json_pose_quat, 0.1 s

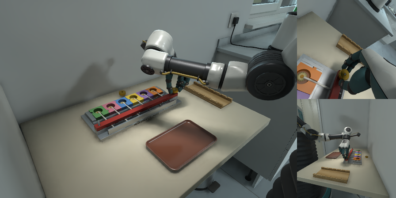R 474 -379 59, 0 0 -100, -54 -84 0, 25, tips 15 26 125, 24 67 126, 6 65 125, -10 41 59, -22 41 53. Base. Camera 339 281 425, 30 -80 -53, -93 -36 2
{"arm": {"position": [0.474, -0.379, 0.059], "rotation": [0.001, 0.959, -0.282, -0.002], "gripper": 0.025, "thumb": [0.015, 0.026, 0.125], "index": [0.024, 0.067, 0.126], "middle": [0.006, 0.065, 0.125], "ring": [-0.010, 0.041, 0.059], "little": [-0.022, 0.041, 0.053]}, "base": [0.000, 0.000, 0.000]}

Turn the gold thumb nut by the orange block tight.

{"arm": {"rotation": [0.001, 0.985, -0.171, 0.000], "gripper": 0.031, "thumb": [0.015, 0.023, 0.125], "index": [0.024, 0.070, 0.125], "middle": [0.006, 0.069, 0.125], "ring": [-0.010, 0.040, 0.060], "little": [-0.021, 0.041, 0.053]}}
